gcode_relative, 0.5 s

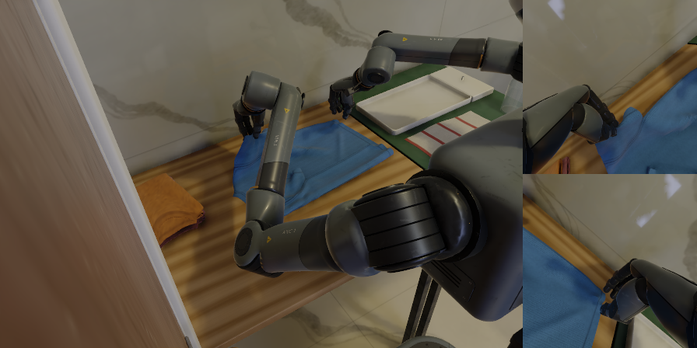R 672 -141 61, 6 0 -100, 100 6 6, 21, tips 15 28 124, 25 66 127, 6 64 127, -14 65 122. L 668 147 117, 5 -1 -100, -100 6 -5, 0, tips 14 -37 124, 23 -46 123, 6 -50 126, -13 -47 121. Base. Camera -167 512 766, 69 -30 -66, -48 -87 -10

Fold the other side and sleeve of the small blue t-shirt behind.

T1 G91 G1 X11.0 Y15.2 Z8.8 A-0.1 B2.1 C0.5 S51.0
T1 M100 (thumb) 1.9 -0.3 -0.2
T1 M100 (index) 0.4 4.4 -1.1
T1 M100 (middle) 0.0 3.4 -2.2
T1 M100 (ring) -0.8 6.8 -0.6
T2 G91 G1 X-25.8 Y-0.7 Z4.2 A0.0 B-2.1 C3.2 S0.0
